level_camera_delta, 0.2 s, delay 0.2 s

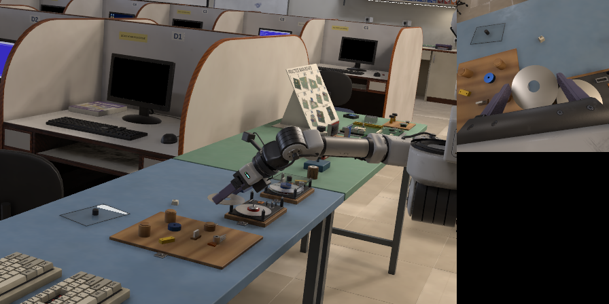R 39 499 1635, -63 71 31, 45 0 89, 94. Camera 578, 2 23 97, 100 -8 0

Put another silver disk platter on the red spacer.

R566505554500501499492
